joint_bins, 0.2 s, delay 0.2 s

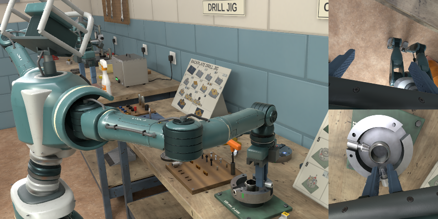R joints 91 74 -95 84 -89 86 81, 454 -485 88, 0 0 -100, 94 34 0, 17. L joints 16 122 14 127 -47 93 -142, 269 318 312, 0 0 -100, 0 -100 0, 110. Torso joints 394. Base. Camera -267 -1118 628, 51 80 -31, 83 -55 -7

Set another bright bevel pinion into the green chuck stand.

125 127 127 127 128 124 127 0 128 128 128 128 128 128 128 255 128 128 128 128
